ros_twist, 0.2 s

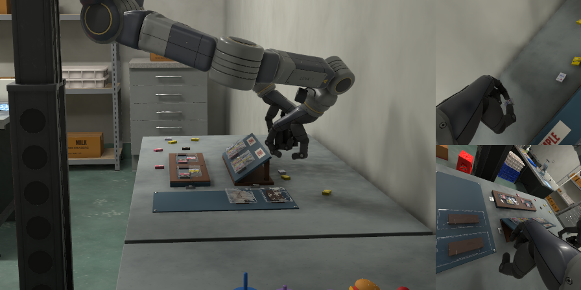R 482 -119 78, 0 0 -100, -73 68 0, 17, tips 17 25 106, 17 69 108, 7 44 74, -10 40 66, -21 39 60. L 533 203 74, -3 1 -100, -96 28 4, 4, tips 18 -33 106, 19 -59 108, 7 -44 65, -10 -41 59, -22 -41 53. Base. Camera 191 -1601 407, 8 98 -19, 100 -8 0

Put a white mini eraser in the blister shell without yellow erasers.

right_twist: {linear: {x: 0.000, y: 0.000, z: 0.000}, angular: {x: 0.00, y: 0.00, z: 0.00}}
right_gripper: {position: 0.017}
right_thumb: {thumb_x: 0.000, thumb_y: 0.000, thumb_z: 0.000}
right_index: {index_x: 0.000, index_y: 0.000, index_z: 0.000}
right_middle: {middle_x: 0.000, middle_y: 0.000, middle_z: 0.000}
right_ring: {ring_x: 0.000, ring_y: 0.000, ring_z: 0.000}
right_little: {little_x: 0.000, little_y: 0.000, little_z: 0.000}
left_twist: {linear: {x: -0.269, y: -0.018, z: 0.088}, angular: {x: -0.06, y: 0.18, z: -1.15}}
left_gripper: {position: 0.000}
left_thumb: {thumb_x: 0.000, thumb_y: 0.000, thumb_z: 0.000}
left_index: {index_x: 0.000, index_y: 0.000, index_z: 0.000}
left_middle: {middle_x: 0.000, middle_y: -0.005, middle_z: -0.002}
left_ring: {ring_x: 0.001, ring_y: -0.007, ring_z: -0.006}
left_little: {little_x: 0.000, little_y: 0.000, little_z: 0.000}
cmd_vel: {linear: {x: 0.000, y: 0.000}, angular: {z: 0.00}}
